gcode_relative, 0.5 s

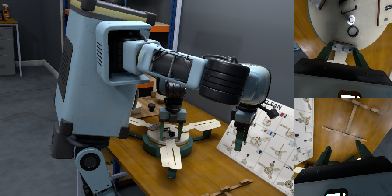R 381 -379 205, 0 0 -100, -76 -65 0, 74. L 265 -79 92, -1 -2 -100, 94 -33 0, 63. Base. Camera -259 -1112 668, 34 88 -34, 94 -34 6

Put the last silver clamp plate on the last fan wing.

T2 G91 G1 X0.0 Y0.0 Z0.0 A0.0 B0.0 C0.0 S78.4
